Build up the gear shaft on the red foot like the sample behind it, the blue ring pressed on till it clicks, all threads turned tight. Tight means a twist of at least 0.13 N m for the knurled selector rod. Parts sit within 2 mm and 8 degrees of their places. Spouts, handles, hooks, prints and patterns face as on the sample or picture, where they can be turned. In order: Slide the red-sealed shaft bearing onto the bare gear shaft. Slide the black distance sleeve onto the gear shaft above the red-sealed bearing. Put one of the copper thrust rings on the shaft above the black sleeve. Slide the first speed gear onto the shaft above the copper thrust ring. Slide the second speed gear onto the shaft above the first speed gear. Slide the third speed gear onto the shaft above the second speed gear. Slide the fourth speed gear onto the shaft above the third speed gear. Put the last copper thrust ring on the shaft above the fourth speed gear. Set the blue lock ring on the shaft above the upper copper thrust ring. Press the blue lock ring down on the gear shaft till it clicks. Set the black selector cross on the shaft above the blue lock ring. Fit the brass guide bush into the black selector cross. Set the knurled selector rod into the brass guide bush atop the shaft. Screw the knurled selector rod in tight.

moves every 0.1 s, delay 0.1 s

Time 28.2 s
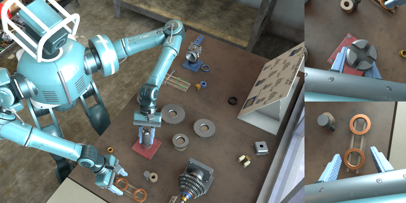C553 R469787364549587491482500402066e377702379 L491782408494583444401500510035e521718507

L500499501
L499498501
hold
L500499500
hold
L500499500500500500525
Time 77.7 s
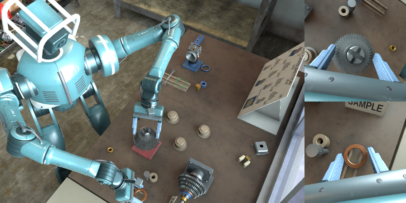C553 R486791355550587499500500400051e389724376 L491769409491587451402500518084e518711507

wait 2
R500500500500500500495
hold
L500496500500499500500
L500488500500498499500
L501481499500493499500
L503478499500487500500
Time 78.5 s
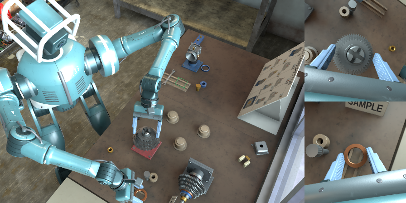C553 R486791355550587499500500400050e389724376 L492767409492587451401500517084e518710508

L504478500501482500500e494487499
L505478501501481500500
R500494500 L507481502500481500500
R500484500 L510485505500481500500
R501472509500499500500 L513491509500480500500
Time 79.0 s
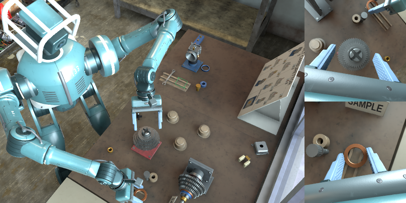C553 R486790355550587499500500400050e389724376 L494755410507587451401500486084e514703508

R502464524500497500500 L515495511500480500500
R504462537500496500500 L516498513500481500500
R504464544500496500500 L518501514501481500500
R505466547501496500500 L520503516501481500500
R505467547501495500500 L521504517500481500500e502506509
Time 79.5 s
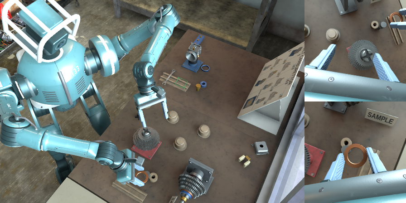C553 R487773369550587502504499400050e387711379 L502753416523587457412500452084e512700511

R505470548500495500500 L521504517500481500500
R505476549500495500500 L521505517500480500500
R505484550500496500500e507481519 L521504517500480500500
R505493549500496500500e509484520 L521504517500481500500
R505499544500496500500 L521505518501481500500
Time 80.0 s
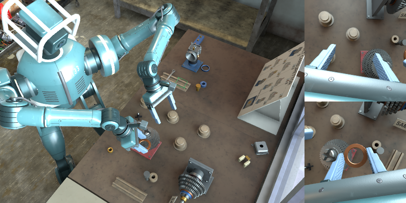C553 R490758394550587506512500401050e388699388 L513755425536587468435499424084e512703515

R504502535501497500500 L520505518501481500500
R502502522 L520504517500481500500
R501501510 L520504517500481500500
L519504518500481501500
L519504519500480501500
